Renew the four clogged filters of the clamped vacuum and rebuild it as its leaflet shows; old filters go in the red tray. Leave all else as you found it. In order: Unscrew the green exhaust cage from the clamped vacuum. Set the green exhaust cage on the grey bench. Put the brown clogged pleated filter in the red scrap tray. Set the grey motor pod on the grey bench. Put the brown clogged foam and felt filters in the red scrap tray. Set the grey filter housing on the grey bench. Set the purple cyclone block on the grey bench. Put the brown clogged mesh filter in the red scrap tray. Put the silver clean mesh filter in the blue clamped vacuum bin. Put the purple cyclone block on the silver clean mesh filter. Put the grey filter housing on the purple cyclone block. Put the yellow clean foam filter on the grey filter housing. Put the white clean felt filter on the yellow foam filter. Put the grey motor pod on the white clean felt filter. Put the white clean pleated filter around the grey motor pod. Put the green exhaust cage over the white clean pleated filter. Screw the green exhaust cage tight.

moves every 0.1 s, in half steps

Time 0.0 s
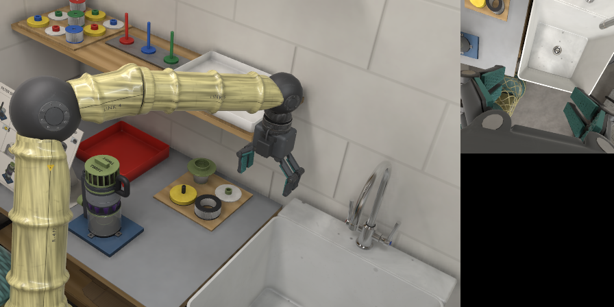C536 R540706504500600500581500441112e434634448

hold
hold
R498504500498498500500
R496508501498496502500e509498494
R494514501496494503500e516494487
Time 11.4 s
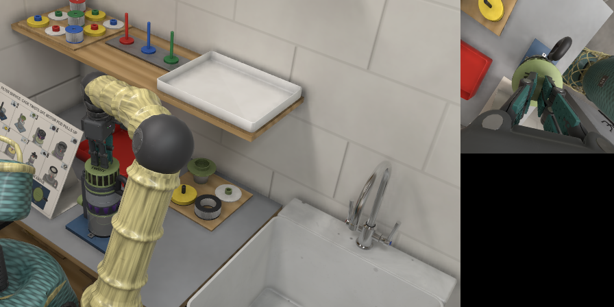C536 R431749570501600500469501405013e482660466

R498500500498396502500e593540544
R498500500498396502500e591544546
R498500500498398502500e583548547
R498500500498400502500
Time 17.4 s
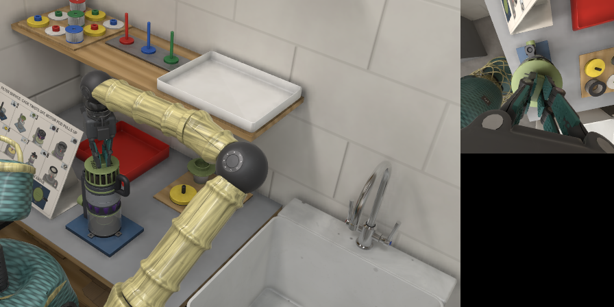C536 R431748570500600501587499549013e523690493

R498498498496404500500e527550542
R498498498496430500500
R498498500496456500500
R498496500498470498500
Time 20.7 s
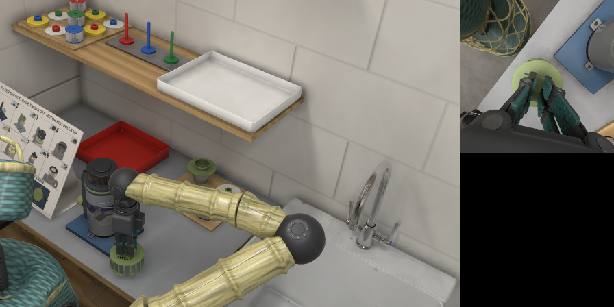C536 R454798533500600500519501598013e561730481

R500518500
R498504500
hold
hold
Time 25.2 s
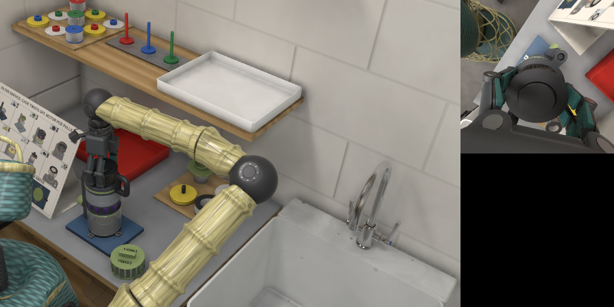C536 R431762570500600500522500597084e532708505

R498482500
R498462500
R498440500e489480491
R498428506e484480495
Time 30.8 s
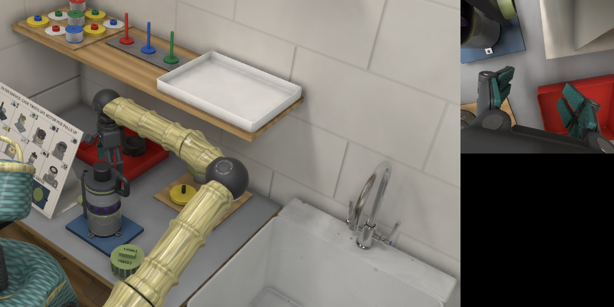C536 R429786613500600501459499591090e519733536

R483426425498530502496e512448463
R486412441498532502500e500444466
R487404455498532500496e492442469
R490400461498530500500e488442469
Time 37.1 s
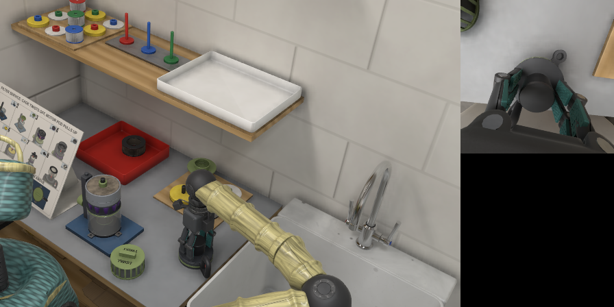C536 R504806548500600500571500570072e575747451

hold
R498492500
R500480500
R500464500
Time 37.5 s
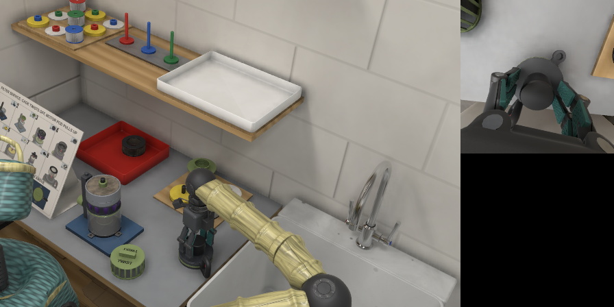C536 R504804548500600500571500570072e575746451

R498450500
R480442501500496500500
R448446505500488500500e484466533
R421448509500484498500e477458555
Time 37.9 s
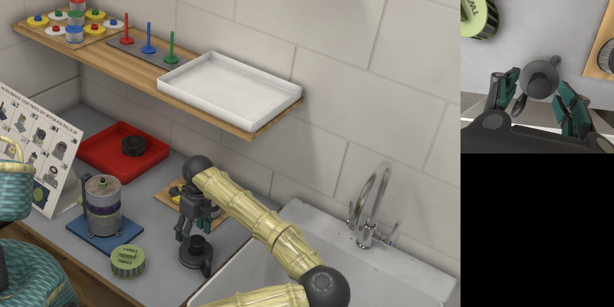C536 R498793548500600500568500573072e573740454

R411452511498482500500
R407452510498482500500
R405452514500480500500e460446566
R405452518500480502500e458452568
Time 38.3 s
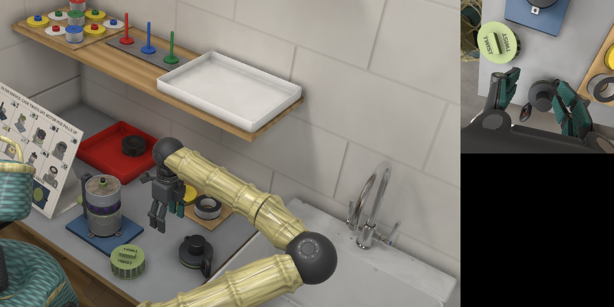C536 R478782551501600500557499582072e565728468

R409454520500482502500e454452567
R408454524500482502494e450452569
R408454528500480500500e444456571
R410454535500480500488e440458570
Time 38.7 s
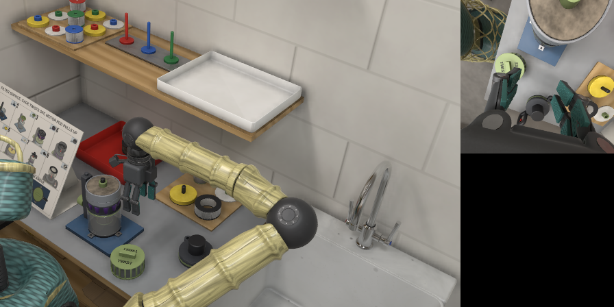C536 R458771556501600500544500590065e553717484

R410456537500482502500e438462568
R411458541500482502500e436466568
R413462543500480502500e434472568
R417470543500482500500e436478564
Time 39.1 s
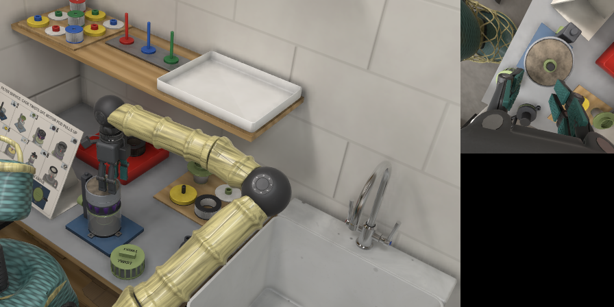C536 R438762565500600499530501595060e538709500

R430482538502486500500e445484553
R454494525502490502500e464492534
R481504511e487500515
R498506502e500504504
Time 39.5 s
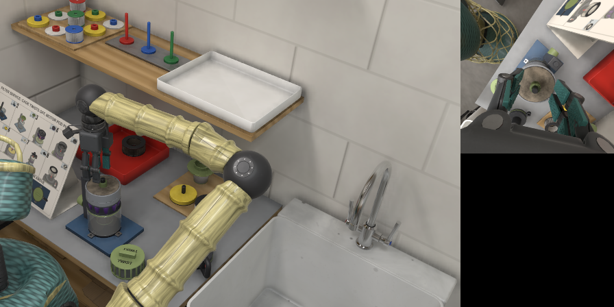C536 R427760571500600500523500597060e529707508

hold
hold
R502512500500500500474
R506522500
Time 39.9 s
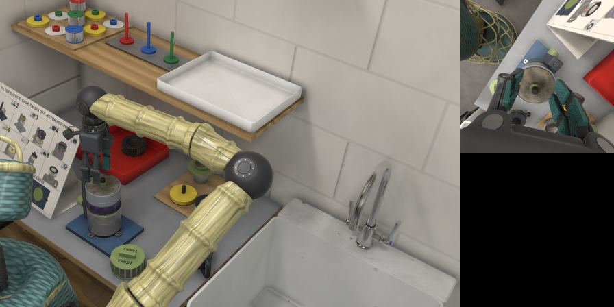C536 R427761571500600500523500597056e530708508

R504522500
R500516500
hold
R500502500
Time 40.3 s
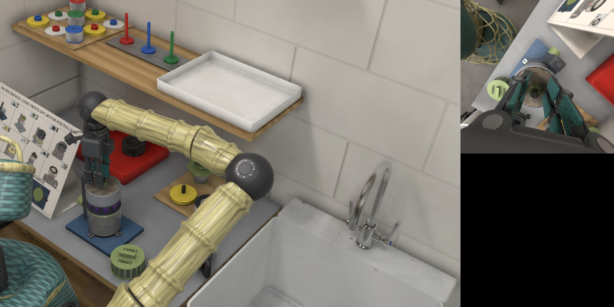C536 R428765571500600500523500597034e530709508

R500500498500500500476
hold
hold
hold
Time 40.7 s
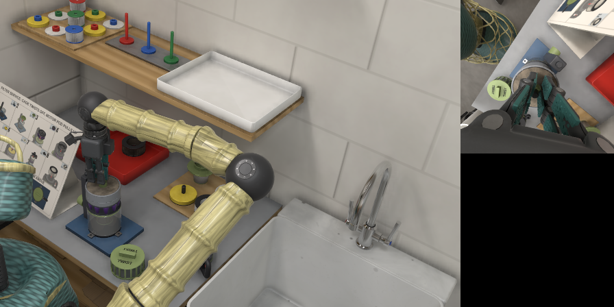C536 R428765571500600500523500597013e530709508

R500498500
R500488500500500500497
R500476500500500500497e498496498
R498464500e496492496
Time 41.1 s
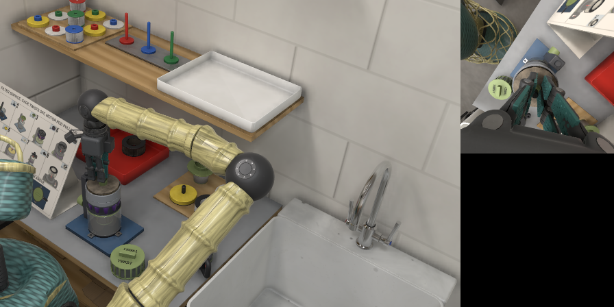C536 R428763571500600500523500597012e530708508

R504458502e495488492
R524462505e509494485
R548472507e526506476
R577486511e542518467
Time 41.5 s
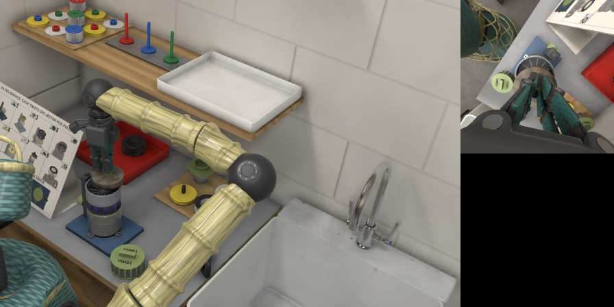C536 R432755571500600500523500597011e533707504

R595500516e552530463
R595518520e552536469
R585538523e545540479
R564562528e537542492
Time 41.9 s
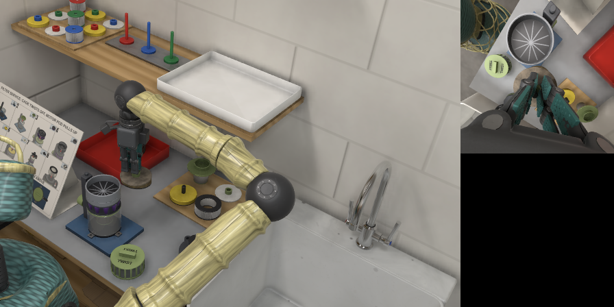C536 R454758576499600500523500597011e544715497

R546582533e526542506
R530594540e517544519
R519594545e508544529
R516586561e498540538
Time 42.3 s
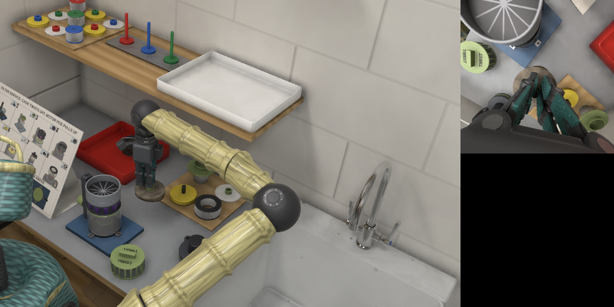C536 R462778584500600499523501597010e548725501

R517572575e489536545
R517552589e479528551
R514534599e471524554
R512520605e462520560
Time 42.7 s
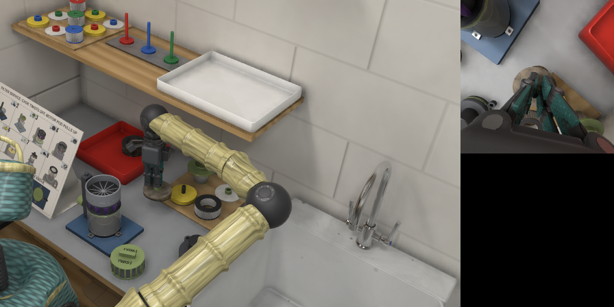C536 R466789601500600499523501597010e544732512

R505512607e454514561
R497502608e444510565
R485496609e434510568
R471488606e424506569
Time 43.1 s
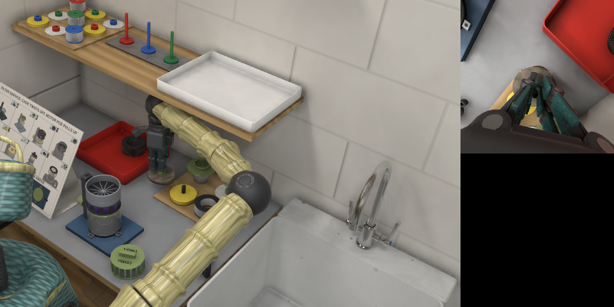C536 R467792627499600499523501597010e532735527

R458484600e416504569
R438482588504498498500e410502567
R421486577e404504564
R410492565e404506558
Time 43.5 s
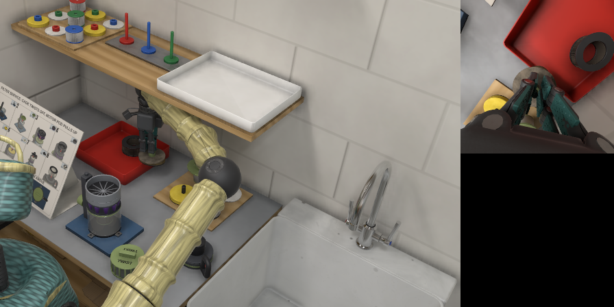C536 R455789647500600499522501598010e512737542

R402498556e403506552
R395500546e403506546
R391502539e401510542
R394508536e403514538
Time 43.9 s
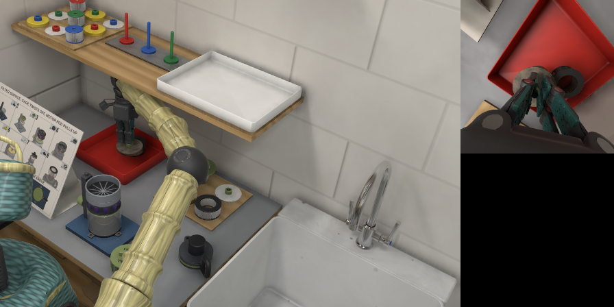C536 R433789658500600499522501598010e490739553

R396516534e404518534
R402528530e410524529
R416540523e424528523
R445548515e455528517
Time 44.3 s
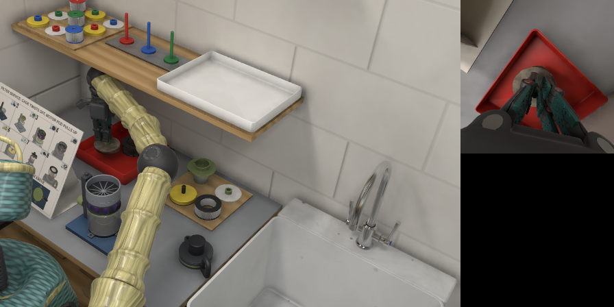C536 R413796664500600499522501598010e471744560

R469550508
R488536503
R496518500
hold
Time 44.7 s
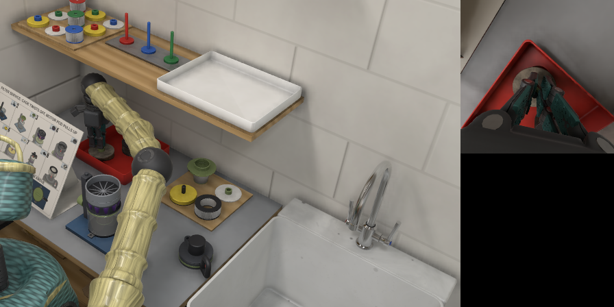C536 R409804666500600500522500598010e468748561

hold
hold
R500500500500500500524
hold
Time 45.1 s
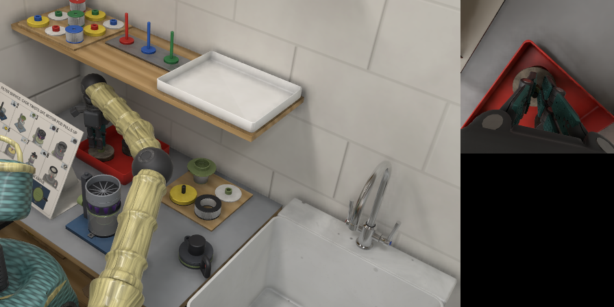C536 R409804666500600500522500598022e468748561

hold
hold
R498490500
R498476500
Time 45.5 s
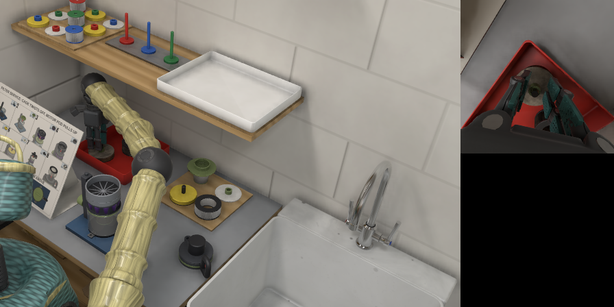C536 R409802666500600500522500598034e468748561

R507470484
R521474459
R534482436e588470473
R539490418e604474466
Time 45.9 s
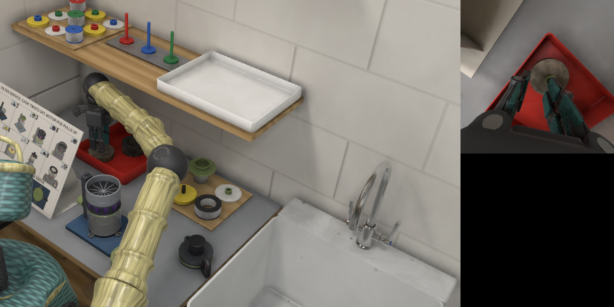C536 R413798658500600501522499598034e479742557

R542494410e607470456
R544494407e601472454
R542494402498500500508e593476452
R540496402e585478451
